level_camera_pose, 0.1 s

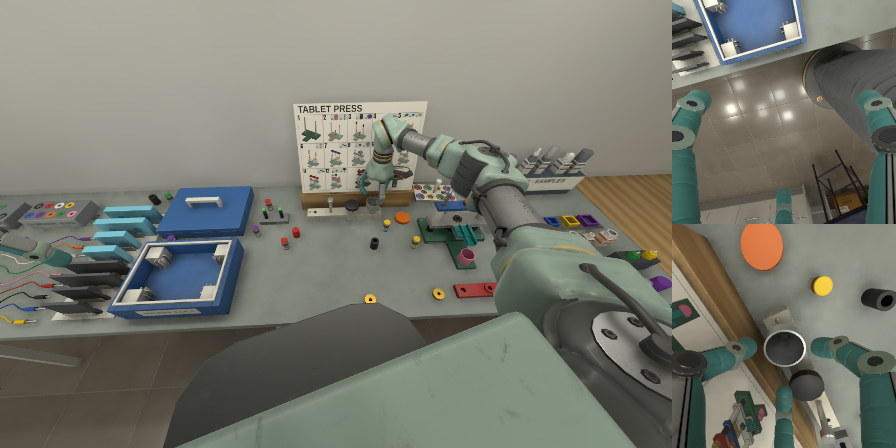R 143 562 589, 0 100 0, -79 0 -62, 59, tips 0 -38 146, 33 19 146, -33 19 146. L -407 231 108, 0 100 0, 95 0 31, 142, tips 0 82 147, 71 -41 147, -71 -41 147. Base. Camera 682, 0 78 63, 100 0 0
R536641397500600500421500438059t500500500i500500500m500500500 L398558277500600500595500531142t500500500i500500500m500500500 B500500500

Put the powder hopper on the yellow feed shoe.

R535647397500600500421500438058t500502500i499499500m501499500
